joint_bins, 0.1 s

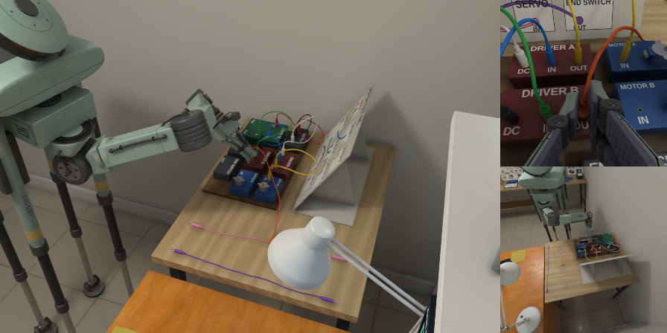R joints -21 111 -103 115 -117 103 127, 523 454 80, 79 8 -61, 11 -99 1, 9. Torso joints 582. Base. Camera 1243 -664 1059, -43 66 -61, 84 54 0

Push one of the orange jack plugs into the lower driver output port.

128 128 128 128 128 128 128 0 128 128 128 128
